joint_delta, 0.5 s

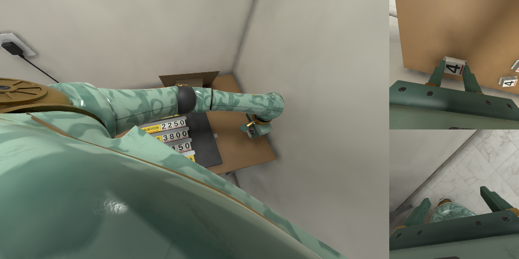R joints -27 5 -10 70 134 58 94, 55 -313 562, -3 -39 -92, -96 -23 13, 110. L joints 58 -1 -74 66 78 -98 52, 474 -53 864, 9 -8 -99, 65 76 0, 39. Torso joints 398. Base. Head 32 63. Camera 100 33 1415, 39 24 -89, 53 -85 0

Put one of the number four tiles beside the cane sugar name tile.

L474636464722590456018490 B500500500
